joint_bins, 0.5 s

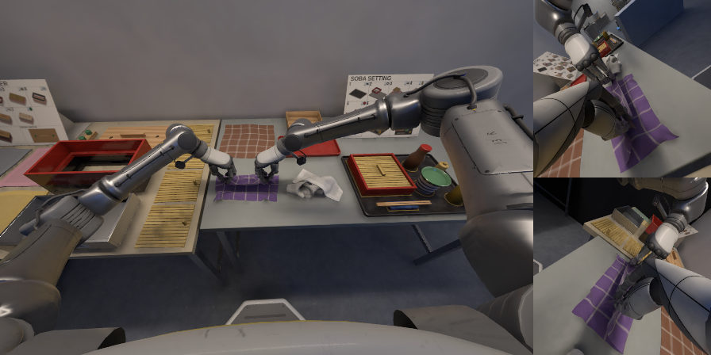R joints 85 44 -100 102 107 -27 -30, 596 -27 889, 0 0 -100, 0 100 0, 0, tips 18 44 133, 24 59 135, 6 52 134, -11 52 132. L joints 42 42 -41 101 84 -73 -41, 608 138 880, 0 0 -100, 0 100 0, 0, tips 18 -47 133, 26 -61 136, 7 -60 136, -11 -54 131. Torso joints 758. Base. Head -3 50. Camera 133 -3 1452, 64 -3 -77, -5 -100 0

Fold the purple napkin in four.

131 128 146 108 153 103 106 0 128 128 128 128 128 128 128 128 128 128 128 128 145 123 131 109 138 119 123 0 128 128 128 128 128 128 128 128 128 128 128 128 126 128 128 128 128 128
